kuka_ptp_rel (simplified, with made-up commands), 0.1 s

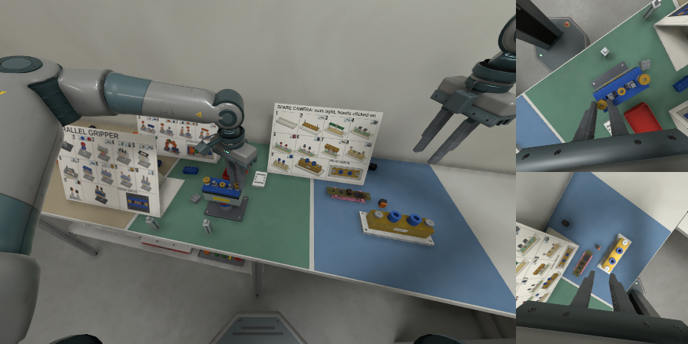R joints 100 70 -76 110 -78 111 120, 499 -441 306, 0 0 -100, -97 -23 0, 34. L joints 102 26 -102 113 -84 79 50, 525 65 155, 1 0 -100, 60 80 0, 24. Torso joints 729. Base. Head 0 46. Camera 137 -2 613, 69 0 -72, 0 -100 0

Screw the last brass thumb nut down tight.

L: PTP_REL {A1 -0.46, A2 0.12, A3 0.58, A4 0.00, A5 -0.23, A6 0.46, A7 -12.02}
L: GRIP(18.2)
